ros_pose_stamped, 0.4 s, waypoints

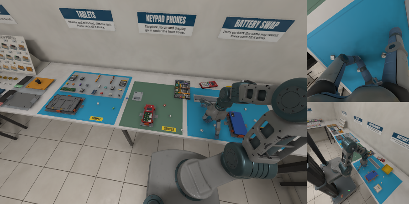R 390 -146 24, 0 0 -100, 23 -97 0, 0, tips 0 -7 157, 113 0 148, 0 7 158, -113 0 147. Base. Camera 13 171 693, 59 6 -81, 11 -99 0
pose: {position: {x: 0.3904, y: -0.1465, z: 0.0236}, orientation: {x: -0.993, y: -0.115, z: -0.002, w: 0.001}}
gripper: {position: 0.0000}
thumb: {thumb_x: 0.0000, thumb_y: -0.0071, thumb_z: 0.1572}
index: {index_x: 0.1126, index_y: 0.0000, index_z: 0.1477}
middle: {middle_x: 0.0000, middle_y: 0.0074, middle_z: 0.1577}
ring: {ring_x: -0.1128, ring_y: 0.0000, ring_z: 0.1473}
base: {forward: 0.0000, left: 0.0000, turn_left: 0.000}

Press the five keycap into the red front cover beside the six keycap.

pose: {position: {x: 0.3904, y: -0.1465, z: 0.0286}, orientation: {x: -0.993, y: -0.115, z: -0.002, w: 0.001}}
thumb: {thumb_x: 0.0000, thumb_y: 0.0128, thumb_z: 0.1443}
index: {index_x: 0.1056, index_y: 0.0000, index_z: 0.1521}
middle: {middle_x: 0.0000, middle_y: -0.0224, middle_z: 0.1365}
ring: {ring_x: -0.1051, ring_y: 0.0000, ring_z: 0.1520}
